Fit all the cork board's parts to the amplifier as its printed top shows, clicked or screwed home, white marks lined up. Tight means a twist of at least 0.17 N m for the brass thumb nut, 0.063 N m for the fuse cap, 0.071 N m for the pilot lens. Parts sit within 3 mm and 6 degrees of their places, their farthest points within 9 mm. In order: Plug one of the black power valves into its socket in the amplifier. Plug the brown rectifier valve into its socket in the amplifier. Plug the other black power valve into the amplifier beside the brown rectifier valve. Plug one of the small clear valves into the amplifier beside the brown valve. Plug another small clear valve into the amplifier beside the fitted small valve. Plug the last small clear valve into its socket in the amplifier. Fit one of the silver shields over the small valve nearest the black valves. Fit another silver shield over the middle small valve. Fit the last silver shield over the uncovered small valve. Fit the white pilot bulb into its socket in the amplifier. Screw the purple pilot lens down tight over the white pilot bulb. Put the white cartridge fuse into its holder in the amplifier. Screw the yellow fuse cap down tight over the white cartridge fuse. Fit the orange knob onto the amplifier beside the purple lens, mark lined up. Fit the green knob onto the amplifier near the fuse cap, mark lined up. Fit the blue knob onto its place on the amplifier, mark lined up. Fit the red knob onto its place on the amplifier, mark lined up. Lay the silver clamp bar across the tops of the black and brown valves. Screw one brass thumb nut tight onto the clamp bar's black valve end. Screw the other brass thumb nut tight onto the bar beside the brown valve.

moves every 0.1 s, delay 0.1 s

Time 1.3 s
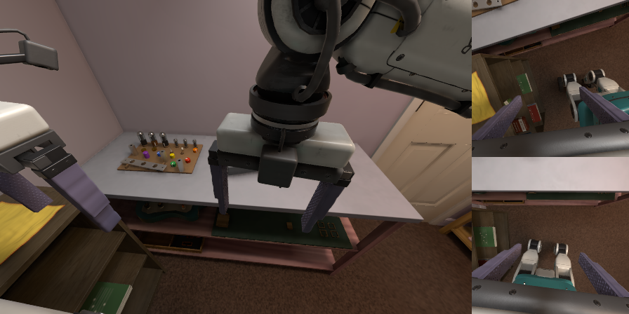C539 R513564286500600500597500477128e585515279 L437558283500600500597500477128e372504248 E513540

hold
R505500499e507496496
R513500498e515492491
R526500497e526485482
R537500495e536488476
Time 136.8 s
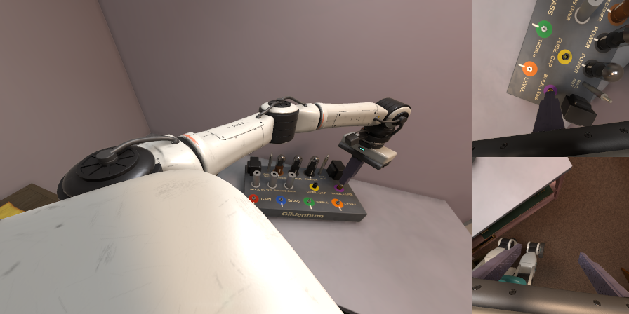C540 R589563201500600500547500412128e589524132 L599611345500600500455500589000e525543332 E562540

L500506500
L499508500
L499509500
L499513500
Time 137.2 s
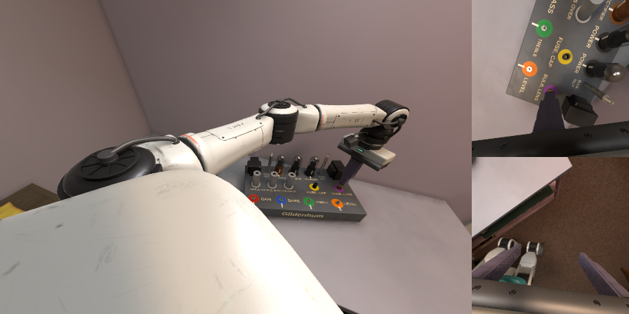C540 R589563202500600500547500412128e590524132 L599612346501600500455500589000e525543333 E562540

L498516500
L497520500
L497521501
hold
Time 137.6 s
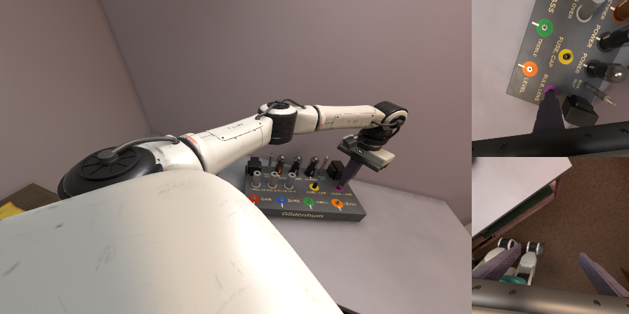C540 R589563202500600500547500412128e590524132 L599612346502600501455500589000e525544333 E562540

hold
L498513501
L499506501
L500500501
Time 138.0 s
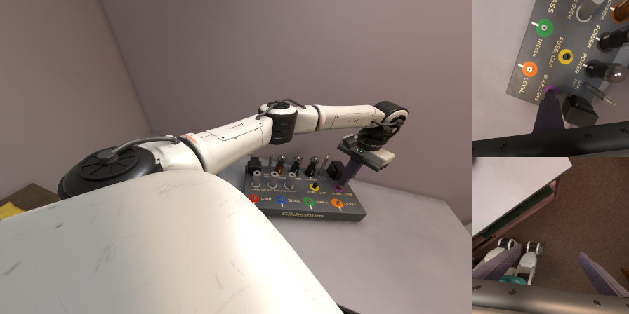C540 R589563201500600500547500412128e589524132 L599612345501600500455500589000e525543333 E562540

L500496500500500501518
L500495500500500500500
hold
hold
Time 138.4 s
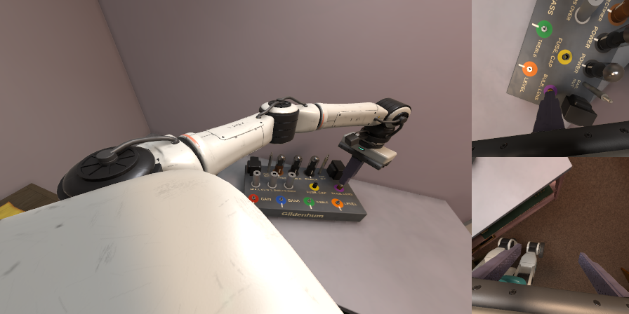C540 R589563201500600500547500412128e589524132 L599611345500600500455500589000e525543332 E562540

hold
hold
L500501500
L500505500
L500510500
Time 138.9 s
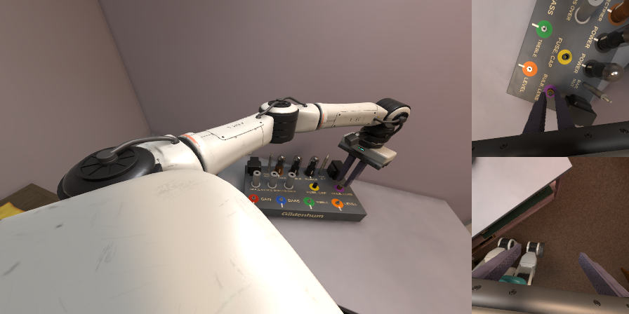C540 R589563201500600500547500412128e589524132 L599611345500600500455500589018e525543332 E562540

L500511500
L500509500
L500505500
hold
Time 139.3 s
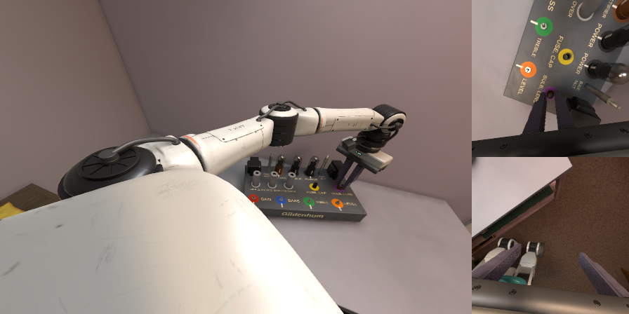C540 R589563201500600500547500412128e589524132 L599615345500600500455500589018e525545332 E562540

hold
L500500500500500500482
hold
hold
hold
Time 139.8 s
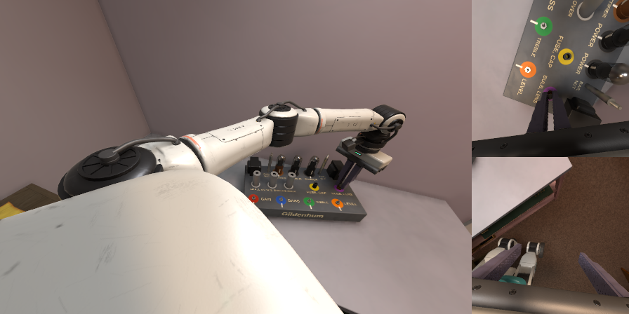C540 R589563201500600500547500412128e589524132 L598615345500600500455500589009e525545332 E562540

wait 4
L500499500
L500498500
hold
hold
L500501500
L500504500500500500510
L500503500500500500509
L500501500
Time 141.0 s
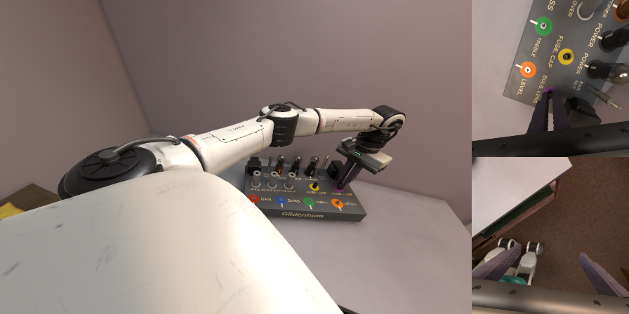C540 R589563202500600500547500412128e589524132 L599615346500600500455500589009e525545332 E562540

L500500500
hold
hold
hold
hold
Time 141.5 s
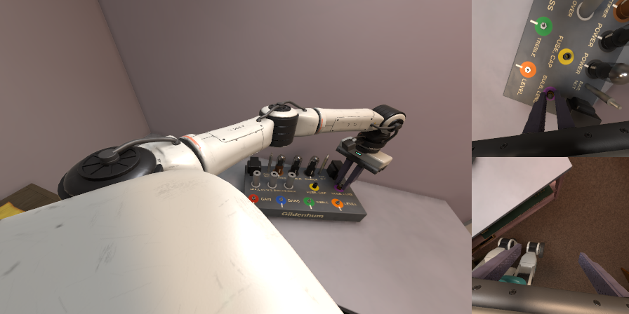C540 R589563201500600500547500412128e589524132 L599615345500600500455500589018e525545332 E562540

hold
L500493500
L500485500
L500472500
L500461500500499500518
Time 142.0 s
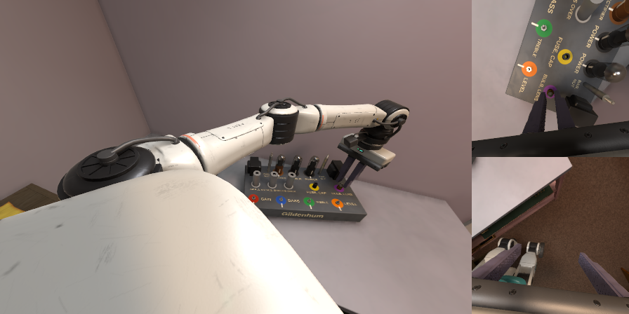C540 R589563201500600500547500412128e589524132 L599608345500600500455500589018e525542332 E562540

L500454500500497500500
L499453500500495500500
L497461500500495500500
L492471502500496501500
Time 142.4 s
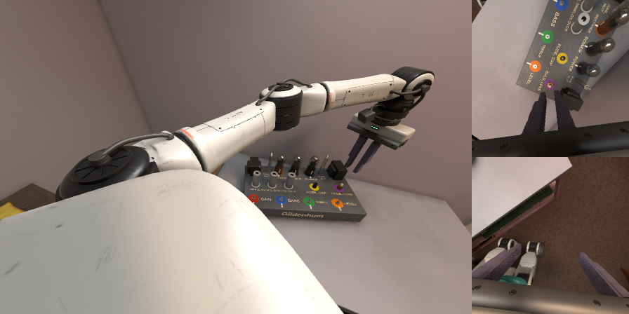C540 R589563201500600500547500412128e589524132 L598589346501600500450500586035e525532332 E562540

L477482505500496501500
L462490508499495500500
L452498511499493500500
L448502511500492500500
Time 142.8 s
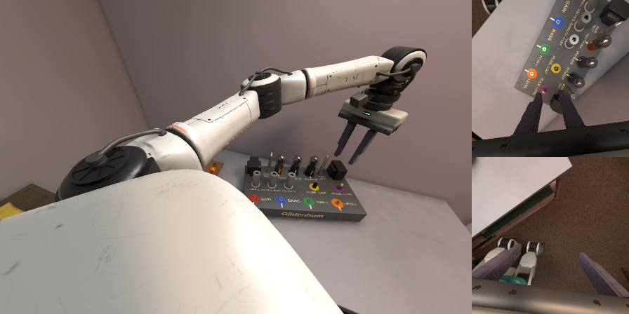C540 R589563201500600500547500412128e589524132 L584584349500600500443500582036e510532344 E562540

L447505511500492501500
L447506511499492501500
L447506511499492501500
L447506511499491501500
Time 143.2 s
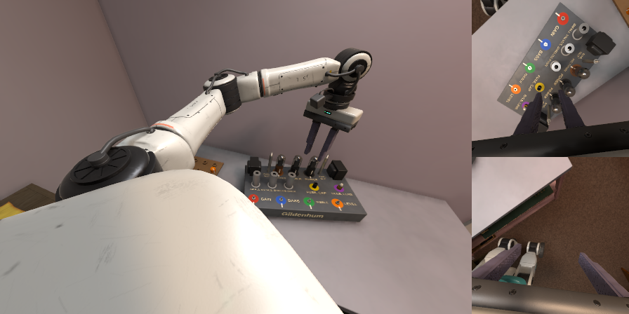C540 R589563201500600500547500412128e589524132 L560586354501600501433500574036e487535354 E562540

L447506511499491501500
L446506511499491501500
L447506511499490500500
L447505511500490500500
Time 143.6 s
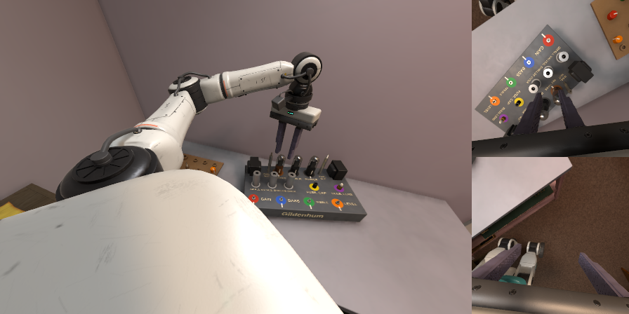C540 R589563201500600500547500412128e589524132 L537588358501600500423501564036e463537356 E562540

L447505511500491501500
L448505511499490501500
L448505511499490501500
L448505511500490501500
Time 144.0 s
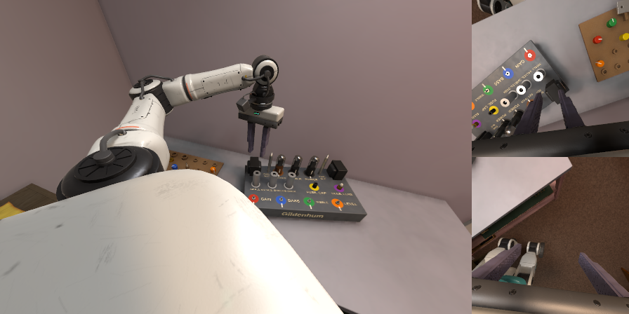C540 R589563201500600500547500412128e589524132 L517590363501600500415501553036e446538353 E562540

L448505511500490501500
L448505511500490501500
L448505511500490500500
L447505511500490500500
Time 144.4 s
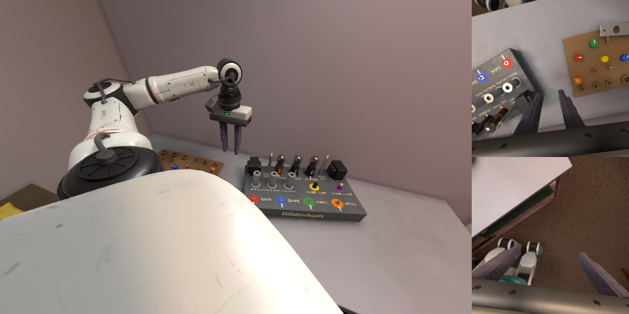C540 R589563201500600500547500412128e589524132 L490592368501600500407501538036e421536341 E562540

L447505511500491501500e467501472
L448505511500491501500e472502472
L448505512500490501500e474502472
L447505511500490501500
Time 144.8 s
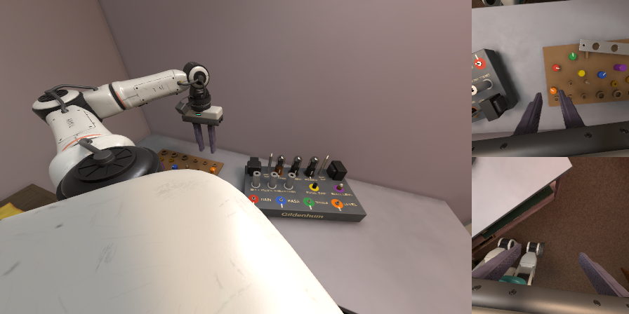C540 R589564201500600500547500412128e589524131 L470595372500600500403500525036e410537331 E562540

L448505511500491500500
L448505511500491500500
L448505512500492501500e488500480
L448505511500492501500e490504483
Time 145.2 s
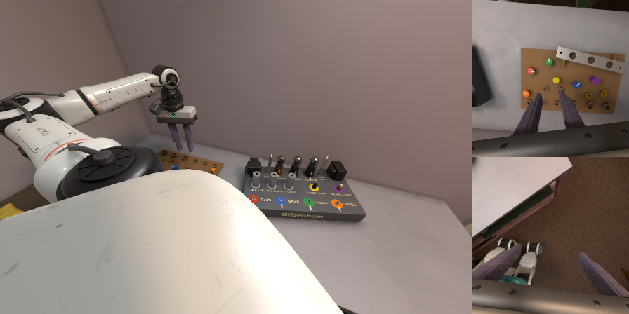C540 R589564201500600500547500412128e589524132 L444597378501600500401501510036e400537317 E562540

L448505511500492501500
L448506511500492500500
L450509510500493501500
L457513510501494501500e497504495
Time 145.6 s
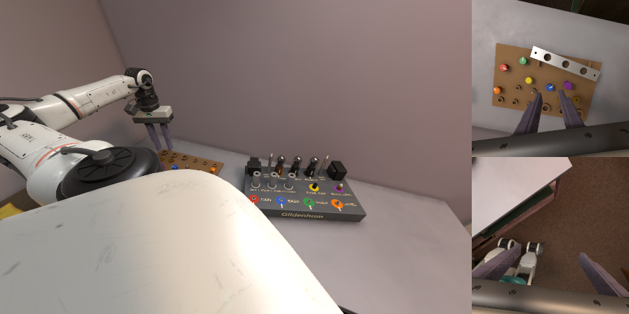C540 R589564201500600500547500412128e589524132 L421601382501600499400501498036e398537312 E562540

L470519507501495501500
L484525504500496500500
L494532502500496500500
L499536501501496501500e500510499
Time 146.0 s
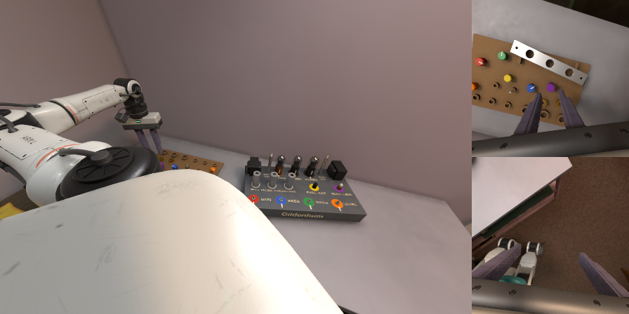C540 R589564201500600500547500412128e589524132 L412611384501600499400501491036e398540311 E562540

L500529500501497501500e500510499
L500519500500498500500e501507501
L500509500
hold
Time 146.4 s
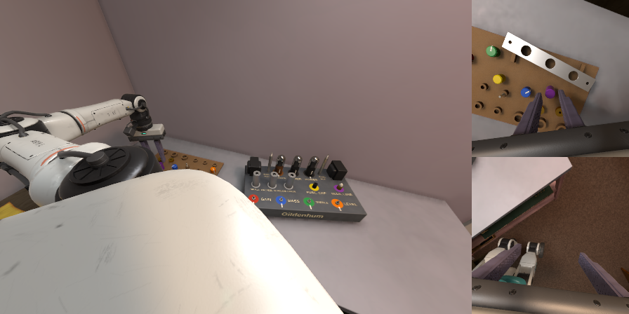C540 R589564201500600500547500412128e589524132 L412621384500600499401500488036e398543311 E562540

hold
hold
L500505500
L501511500
L501514500
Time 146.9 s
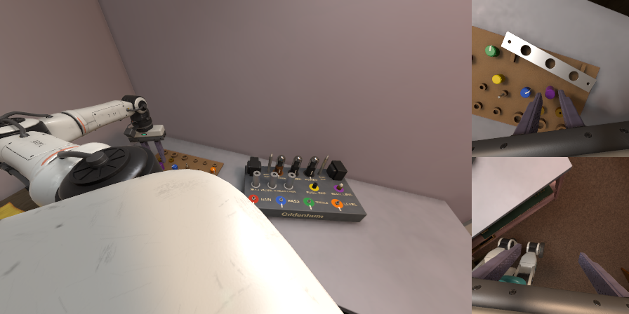C540 R589564201500600500547500412128e589524132 L412621384500600500401500488036e398544312 E562540

L500514500
L500511500
L500507500
L500504500
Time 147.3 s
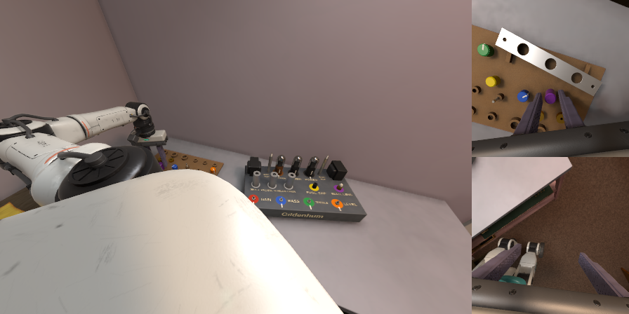C540 R589564201500600500547500412128e589524132 L412628384500600500401500488036e398545312 E562540

hold
hold
L500499500500500500464
L500500500
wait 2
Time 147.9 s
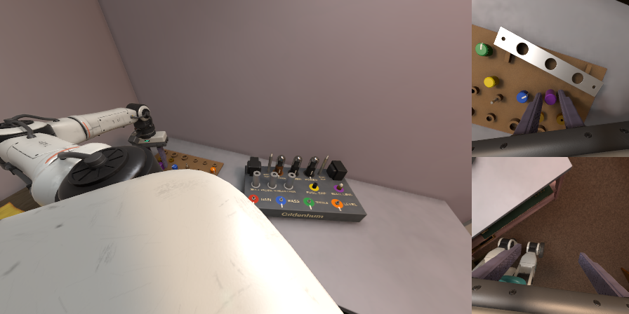C540 R589564201500600500547500412128e589524132 L412628384500600500401500488036e398545312 E562540

hold
hold
hold
hold
L500493500500499500500e499501497
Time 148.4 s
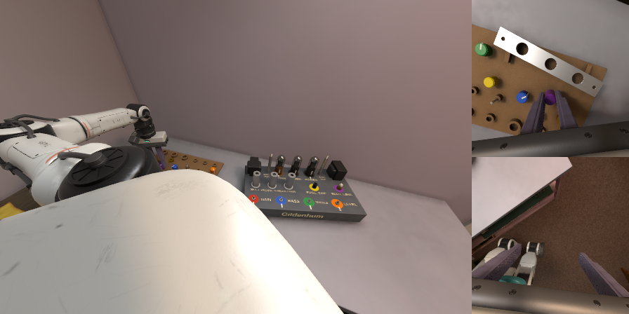C540 R589564201500600500547500412128e589524132 L412628384500600500401500488023e398545312 E562540

L500485500e499499498
L500474500500497500500e498492497
L500466499500496500500e498490498
L504466498500496500500
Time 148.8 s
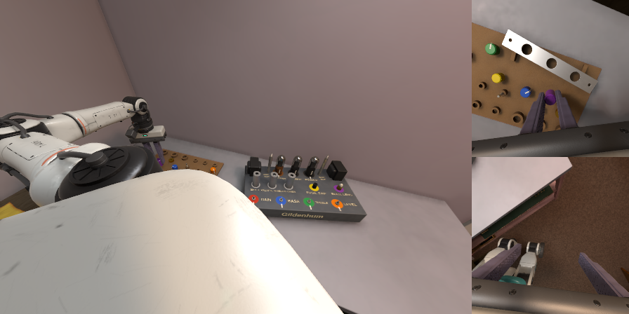C540 R589564201500600500547500412128e589524132 L412618384500600500401500484023e398543311 E562540

L511470498500496500500
L526476495499495500500
L540481492499494500500e502496505
L548487490500493500500e503498507
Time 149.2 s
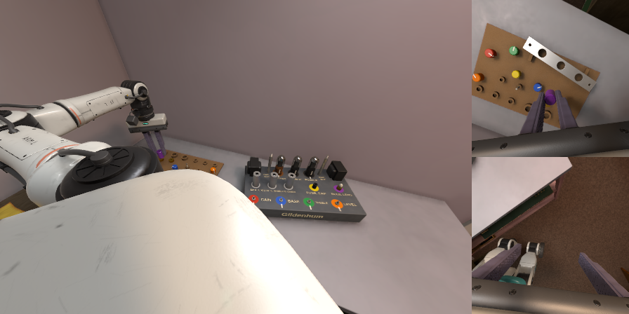C540 R589564201500600500547500412128e589524132 L423606382500600500403500476023e398539311 E562540

L551490489500492500500e505500510
L552491489500492500500e507501514
L552492489499492499500
L552492489499491499500
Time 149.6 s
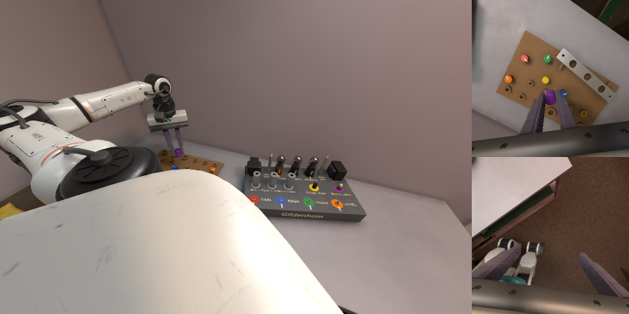C540 R589564201500600500547500412128e589524132 L446602377499600500406500465023e401539317 E562540

L552492489500490499500
L552492489500490499500
L551492489499490500500e521501529
L551491489499490500500e525503529
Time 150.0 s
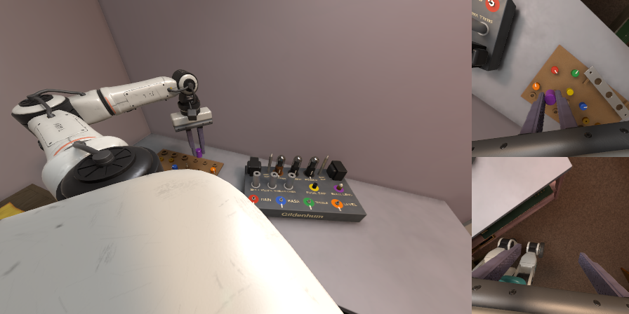C540 R589564201500600500547500412128e589524132 L466599373500600500412500453023e406538325 E562540

L552491489500490499500
L552492489500490499500
L552492489500490500500
L552492489500489500500
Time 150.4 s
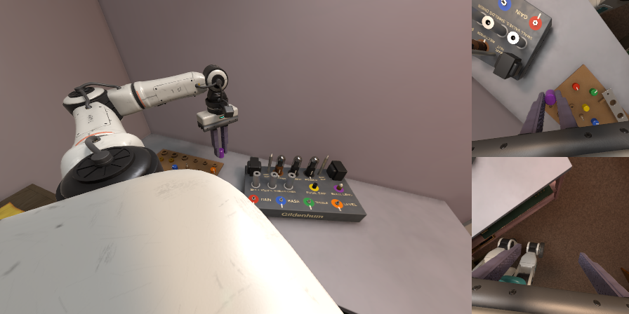C540 R589564201500600500547500412128e589524132 L492595368499600500421500439023e423538342 E562540

L552491489500489499500
L551491489500490499500
L551492489500490499500
L552492489500489500500
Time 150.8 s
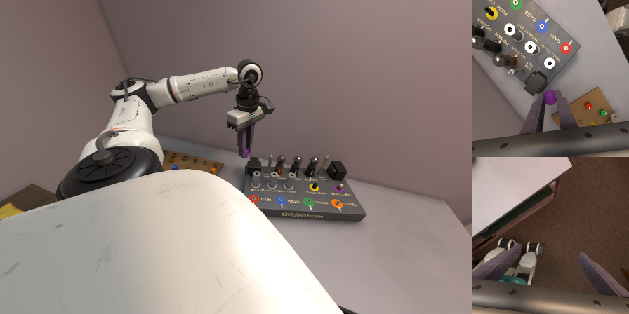C540 R589564201500600500547500412128e589524132 L515591363500600500432500427023e442537352 E562540

L552491489500489500500
Re500500501 L552491489500490499500e549495509
L551492489500490499500e549493505
L551491489500490499500
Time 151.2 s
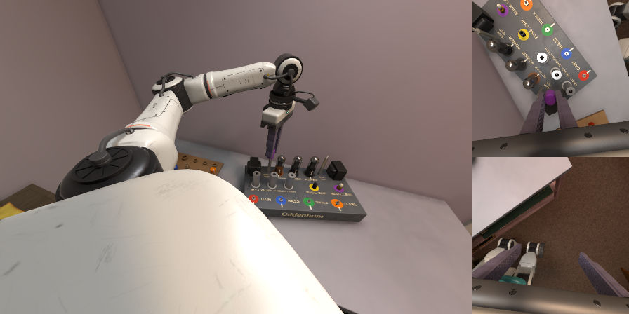C540 R589564201500600500547500412128e589524132 L535588358499600500443499418023e459536356 E562540

L552492489500490499500
L552492489501490499500
L551492489501490500500
L551491489500491500500
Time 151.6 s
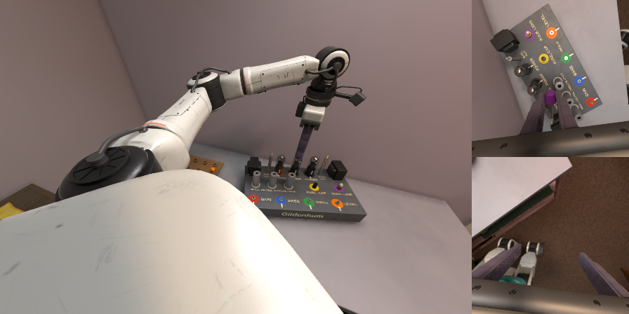C540 R589563201500600500547500412128e589524132 L561583353499600500458499409023e488533354 E562540

L552491489500491499500
L552492490501491499500
L551493490501492499500
L549496490501493499500
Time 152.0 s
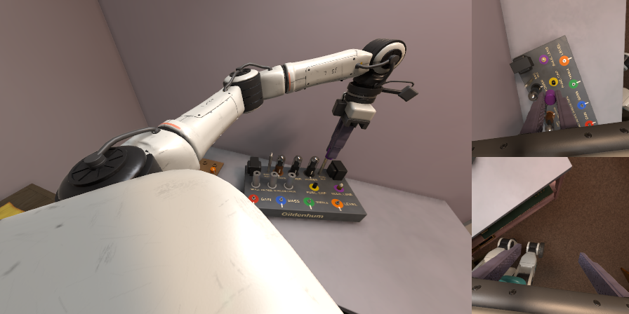C540 R589563201500600500547500412128e589524132 L583580348499600499471499404023e511529343 E562540

L545501491501493499500
L533509494501495499500
L520518497501496499500
L509532501500495499500
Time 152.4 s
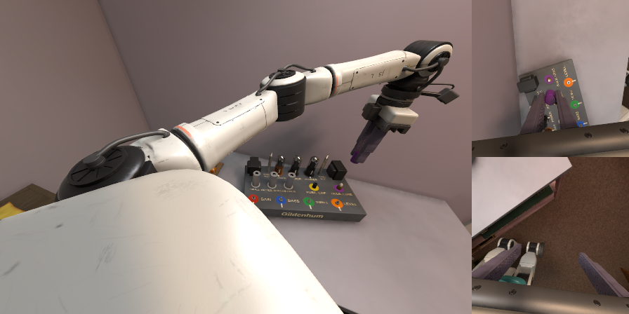C540 R589564201500600500547500412128e589524132 L597582345499600500479500402023e525528331 E562540

L502542501500495499500
L500545501500495499500
L500541501500495500500
L500530500500497500500
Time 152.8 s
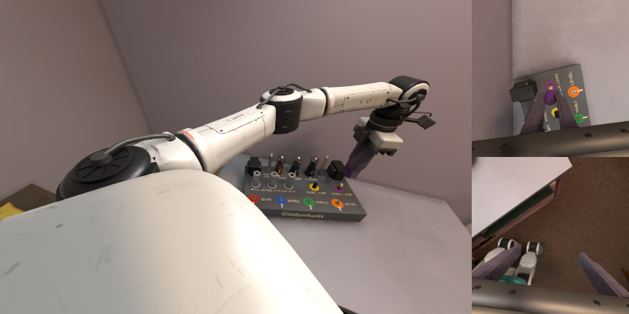C540 R589563201500600500547500412128e589524131 L599602345500600500487500401023e525538332 E562540

L500519500500498500500
L500509500
hold
hold
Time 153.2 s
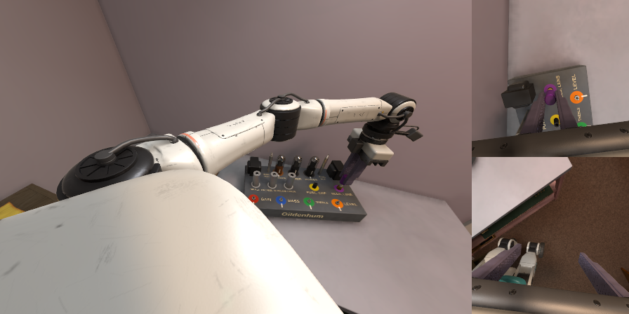C540 R589563201500600500547500412128e589524132 L599607345500600500489500401023e525541332 E562540

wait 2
L499502501
L499505501
L499507501
L500508501
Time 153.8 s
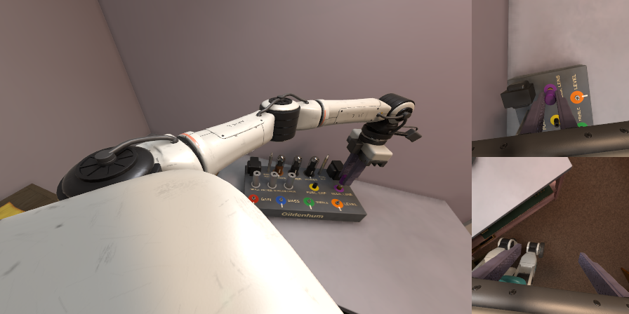C540 R589563201500600500547500412128e589524132 L599608345500600500489500401023e525541332 E562540

L500510500
L500513499
L500512500
L500510500
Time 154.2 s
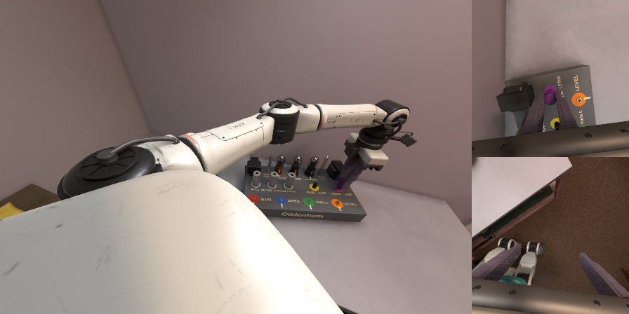C540 R589563201500600500547500412128e589524132 L598613345500600500489500401023e525544332 E562540

L500508500
hold
hold
L500501500500508500500
